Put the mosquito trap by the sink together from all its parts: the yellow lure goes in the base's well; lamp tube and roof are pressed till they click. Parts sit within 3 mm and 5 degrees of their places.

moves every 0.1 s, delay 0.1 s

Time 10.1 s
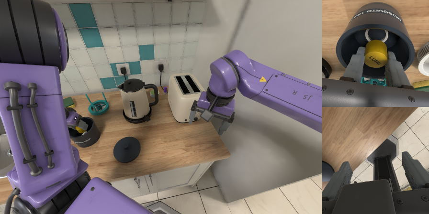C545 R541590313500600500590500457094e602548257 L402625334502596527400501506038e453511293

L501521499e482505508
L500515499e486504506
L500512500e489504505
L500508500e493502503
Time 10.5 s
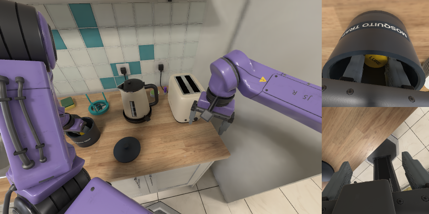C545 R541590313500600500590500457094e602548258 L402634334502596527400500506038e445513297

Le497501501
hold
hold
L500501500500500500514
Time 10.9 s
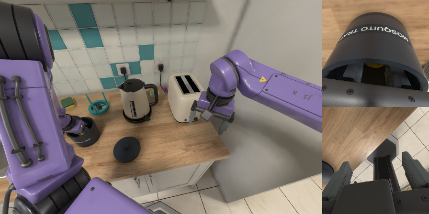C545 R540590313500600500590500457094e602548258 L402635334502596528400500506038e444514298

hold
hold
hold
L500497499
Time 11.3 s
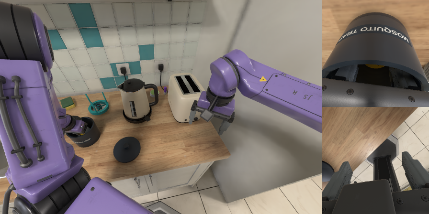C545 R541590313500600500590500457094e602548258 L402636334502596527400500506052e444514298

L500486500
L500472500
L500456500e536491482
L500447500e540492479
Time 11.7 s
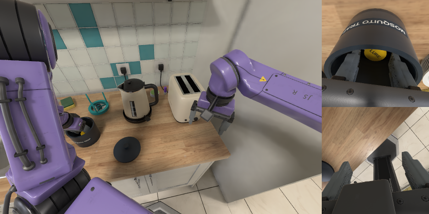C545 R541590313500600500590500457094e602548257 L402630334502596528400500506052e447512296

L492445502e531494481
L481450504499501500500e514497488
L465466507497505501500e490501505
L451483510494510501500e471506520
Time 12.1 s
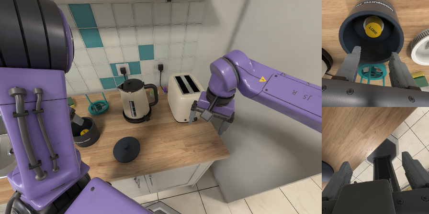C545 R540590313500600500590500457094e601548258 L398611335502596527400500507052e458510289

L443499512491513502500
L441509513490515503500
L443514512490515503500
L445518511491515503500
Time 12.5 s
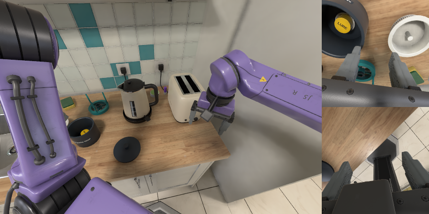C545 R541590313500600500590500457094e602548257 L379610339503599516403499523052e446514297

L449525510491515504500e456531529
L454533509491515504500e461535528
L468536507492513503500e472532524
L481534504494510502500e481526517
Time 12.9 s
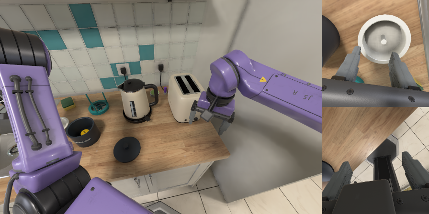C545 R541590313500600500590500457094e602548258 L361619343502600504409500541052e429524308

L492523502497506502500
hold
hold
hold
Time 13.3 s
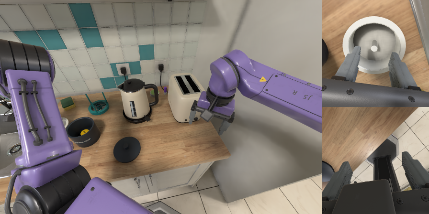C545 R541590313500600500590500457094e602548258 L357627343500600500412501547052e424531312

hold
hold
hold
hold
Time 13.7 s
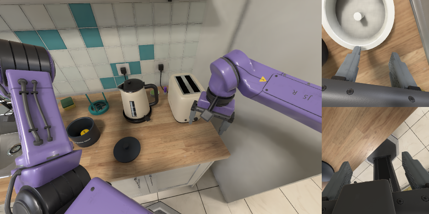C545 R541590313500600500590500457094e602548258 L357627343500600500412500547052e424531312

L502492493
L503486486
L504490473
L505500465
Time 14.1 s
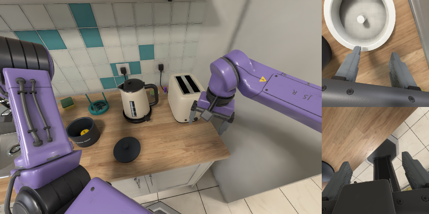C545 R541590313500600500590500457094e602548257 L358624340500600500412500547052e425529311

L505508464
L504510472
L502507483
hold
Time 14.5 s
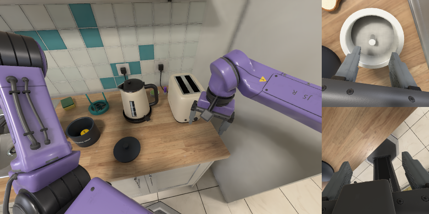C545 R541590313500600500590500457094e602548258 L360626329500600500412500547052e426525308

hold
hold
L501508496
L501516493e497505504
L501523493
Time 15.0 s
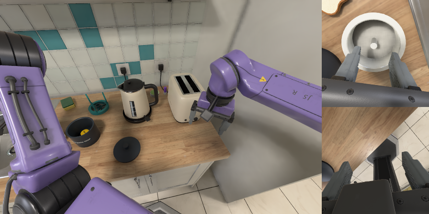C545 R541590313500600500590500457094e602548258 L360627328500600500412500547052e426525307

L500523496
L500523499
L500520499
L501514500
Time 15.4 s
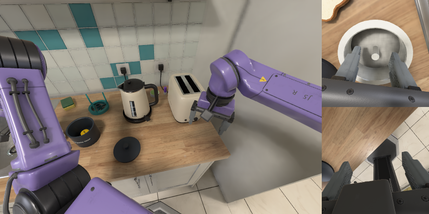C545 R541590313500600500590500457094e602548258 L360636326500600500412500547052e423528309

hold
hold
hold
L500499499500500500460
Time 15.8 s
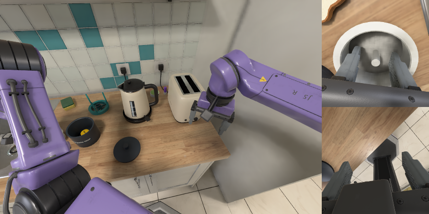C545 R541590313500600500590500457094e602548258 L360639326500600500412500547052e421529309

L500500500500500500460
L500500500500500500462
L500500500
hold
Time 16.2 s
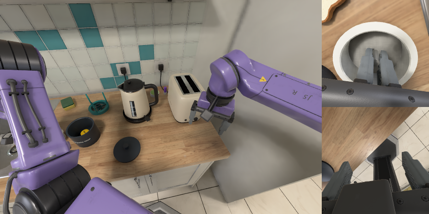C545 R541590313500600500590500457094e602548258 L360639326500600500412500547013e421529309

hold
L500498500500500500496
L500487500500500500504
L500474500
L500458499e518484492
L501448500e522481490
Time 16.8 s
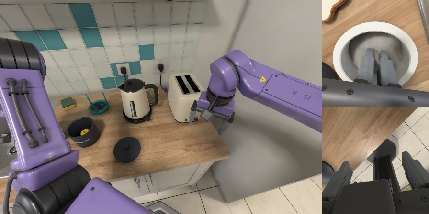C545 R541590313500600500590500457094e602548257 L360635326500600500412500547013e423527308

L501442500e523480488
L504442500e522481486
L514448502500502500500
L527456504500504500500
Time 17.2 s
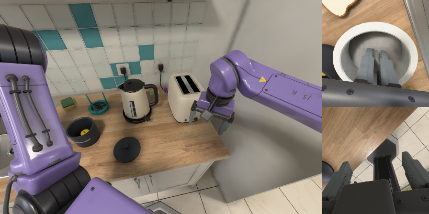C545 R541590313500600500590500457094e602548258 L360616326500600500412500547013e431520304

L542469507500509500500
L552482509500514500500
L557494510500517500500e543491486
L558501511500519499500e541494487
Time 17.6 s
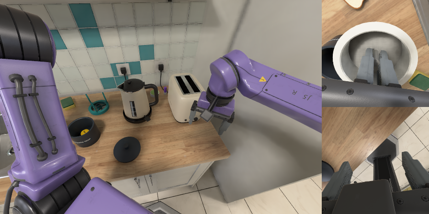C545 R541590313500600500590500457094e602548258 L373603328499600501417499555013e444514298

L558507510499519499500
L555510510499518499500
L545513508500515499500
L533515505500512499500
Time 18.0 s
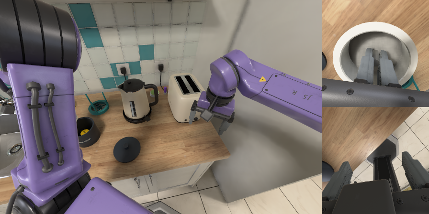C545 R541590313500600500590500457094e602548258 L393605332499600500431499572013e459512293

L519512503500508499500
hold
hold
hold
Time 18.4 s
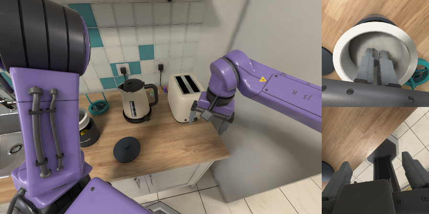C545 R541590313500600500590500457094e602548258 L402609333500600500440500580013e462512292

hold
L500509500
L500518500
L500521500e497505511
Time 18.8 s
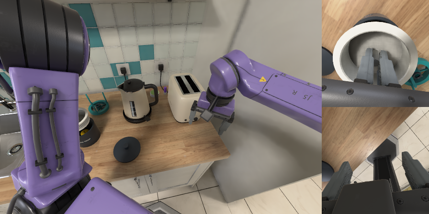C545 R540590313500600500590500457094e602548258 L402609334500600500440500580013e462512292

L500518500
L500517500
L501518499
L501521499
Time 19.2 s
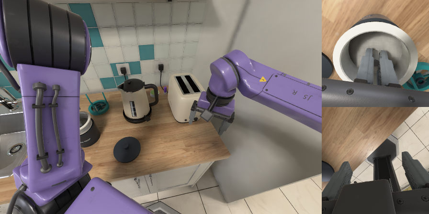C545 R541590313500600500590500457094e602548257 L402616333500600500440500580013e460514296

L500521500
L500519500
L500514500
L500508500
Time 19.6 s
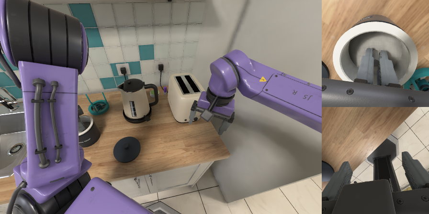C545 R541590313500600500590500457094e602548258 L402624333500600500440500580013e457515299

hold
hold
hold
L500502500500500500537
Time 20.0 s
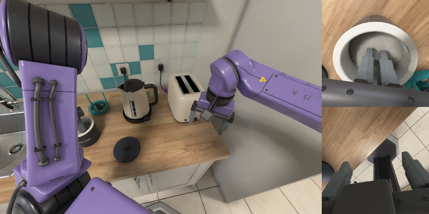C545 R540590313500600500590500457094e602548258 L402625334500600500440500580013e456516300

hold
hold
hold
L500497499
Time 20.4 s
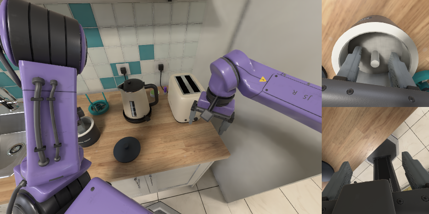C545 R541590313500600500590500457094e602548257 L402626333500600500440500580050e456516300

L500485499e509497493
L500470501e514494487
L500455508e517492482
L499448516e513493484
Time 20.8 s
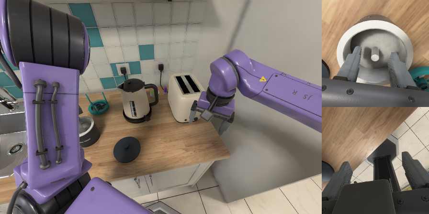C545 R541590313500600500590500457094e602548258 L402619334500600500440500580050e459515298

L498454532500501500500e504498496
L497466547500502500500e494504510
L496481559500502500500e486511523
L495492565500503500500e481516530
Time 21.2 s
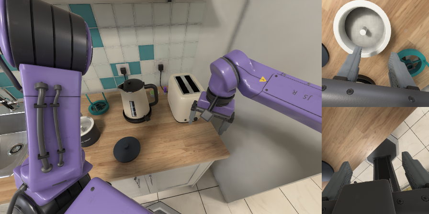C545 R540590313500600500590500457094e602548258 L401604346500600500441499581050e460514296

L495498566500503500500e478521534
L496501566501503500500e476525535
L497505564501503500500e475529535
L497510561501503500500e474532533
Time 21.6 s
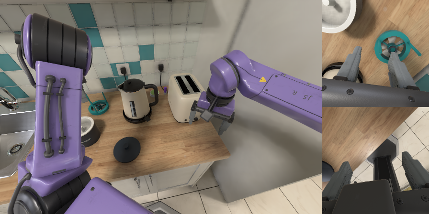C545 R541590313500600500590500457094e602548258 L400603369500600500444500583050e453521307

L497518547e479531528
L497523532501502500500e486525521
L498518515e493515512
L500509506
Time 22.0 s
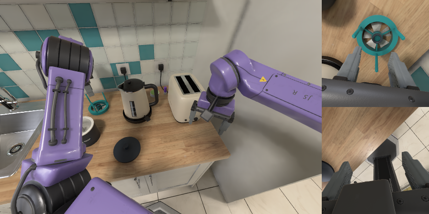C545 R541590313500600500590500457094e602548257 L399609385500600499446500584050e446532317

hold
hold
hold
L499512500500502500500
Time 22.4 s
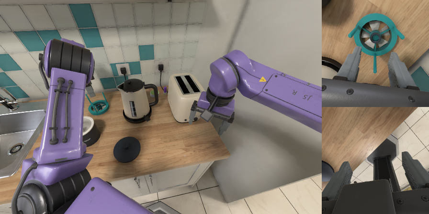C545 R541590313500600500590500457094e602548258 L399610386500600500447499585050e445533319

L499523500500504500500
L499533500500505500500
L499536500500505500500
L500537500500505499500
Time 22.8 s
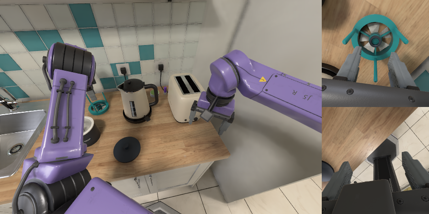C545 R541590313500600500590500457094e602548258 L398619386500600500451500587050e444536320

L500536500500505499500e499516509
L500532500500505500500
L500528500500504500500
L500524499
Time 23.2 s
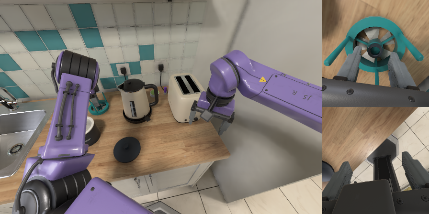C545 R541590313500600500590500457094e602548258 L398631386500600500456500590050e444541324

L500520499
L500512499
L500505500
hold
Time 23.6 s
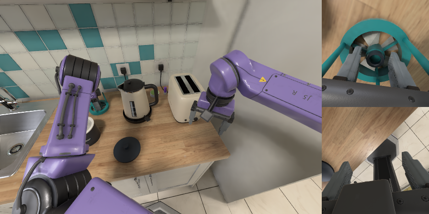C545 R541590313500600500590500457094e602548258 L398638386501600500457500590050e443545325

hold
L500500500500500500460
L500500500500500500460
L500500500500500500467
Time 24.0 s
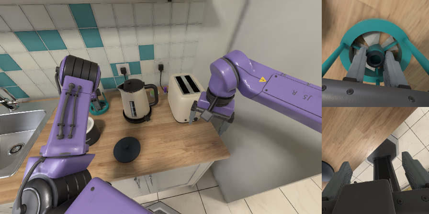C545 R541590313500600500590500457094e602548258 L398638386500600500457500590033e442545326

hold
L500498500
L500485499
L501469498
L501453491501500501500e509472485
L502444482e513466479
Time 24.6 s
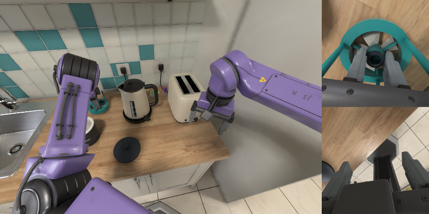C545 R541590313500600500590500457094e602548257 L398634385500600500457500590032e443542324

L502443470e516461473
L503446461e517460468
L503455451e519460464
L503464445e520464462
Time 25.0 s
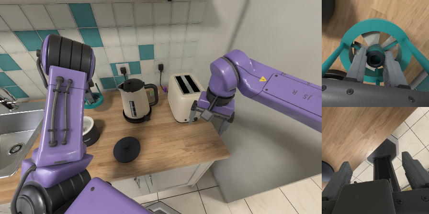C545 R541590313500600500590500457094e602548258 L399614377499600501457499590032e448529315

L504476439e520468461
L505486436e520474462
L505496434e519479464
L505503436e517483468
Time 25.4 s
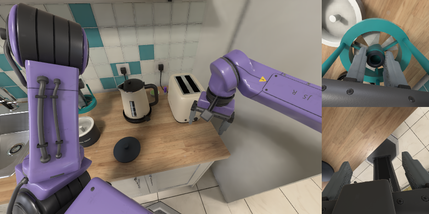C545 R541590313500600500590500457094e602548258 L400604357499600502457498590032e456517301

L504508445e513488474
L503509456e510492481
L502506473
L501503488
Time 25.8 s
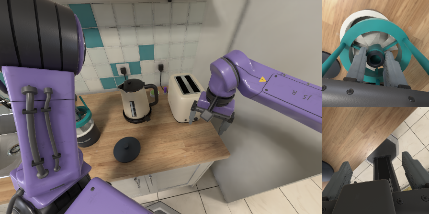C545 R541590313500600500590500457094e602548258 L402606337500600501457499590032e461511291

hold
hold
hold
L500508499499500499500
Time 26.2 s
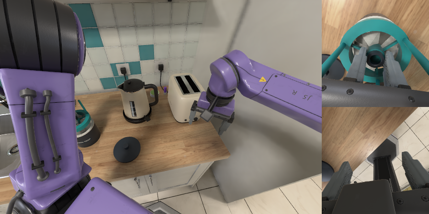C545 R541590313500600500590500457094e602548258 L402607333500600501457499590032e462511290

L500516499
L500519500
L499516501
L500512500
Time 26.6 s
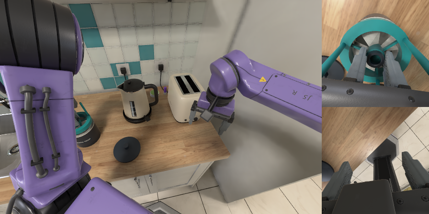C545 R541590313500600500590500457094e602548258 L402611333501600500457501590032e460512292

L500509499
L501506499
hold
hold
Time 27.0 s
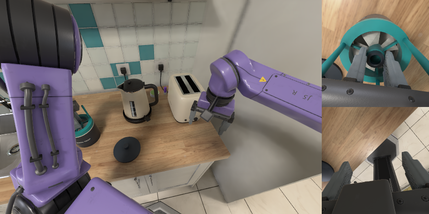C545 R541590313500600500590500457094e602548258 L402615334500600500457500590033e458512294

hold
L500502500500500500516
hold
hold
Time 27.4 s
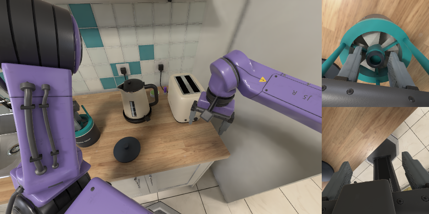C545 R541590313500600500590500457094e602548258 L402615334500600500457501590048e458512294

hold
L500492499
L500479499
L500463500e512495484
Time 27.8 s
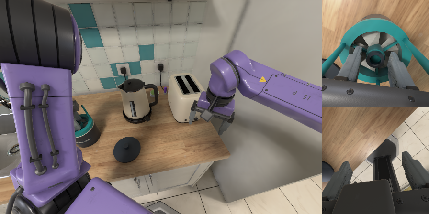C545 R541590313500600500590500457094e602548258 L402614333501600500457501590048e458512294

L500450500e514494480
L501442500e513493477
L500439500e510494478
L500438500e513498486
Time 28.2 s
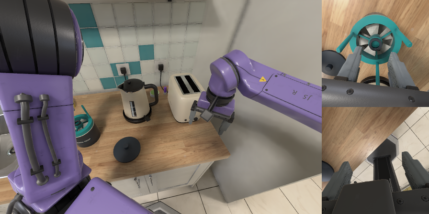C545 R540590313500600500590500457094e602548258 L402596334500600500457500590048e463510287

L500439500e510499489
L500444500e508500494
L500452500e506501498
L500466499e504502501
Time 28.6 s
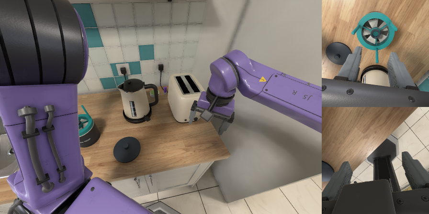C545 R540590313500600500590500457094e602548258 L402575333500600500457500590048e467509282

L500482500
hold
hold
hold
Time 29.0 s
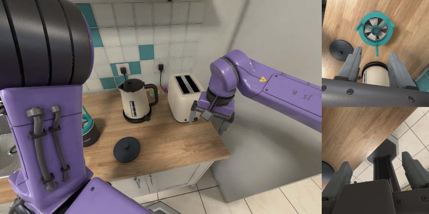C545 R541590313500600500590500457094e602548258 L402568333500600500457500590048e468510282

hold
B500500497
B500500488
B500500474
B500500460
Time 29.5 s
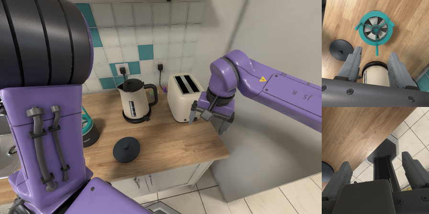C545 R541590313500600500590500457094e602548258 L402568333501600500457501590048e468510282

R503500499 L503499500 B500500449
B500500439
B500500432
L501500500 B500500427
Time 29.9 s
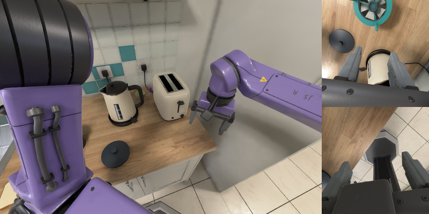C545 R541590313500600500590500457094e602548257 L402568333501600500457501590048e468510282

B499500424
B499500424
B499500425
B499500430
